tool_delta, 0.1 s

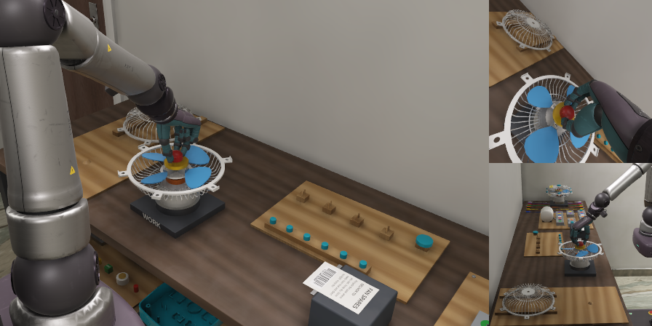R -138 594 1017, -1 100 -1, 46 1 89, 21, tips 15 28 124, 24 64 125, 7 66 125, -10 43 56, -22 42 51. Base. Camera 751, 2 52 86, 100 -3 0

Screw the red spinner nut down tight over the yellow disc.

R499501499499500541485t501514496i499492498m499493498r500500500l501499501 B500500500
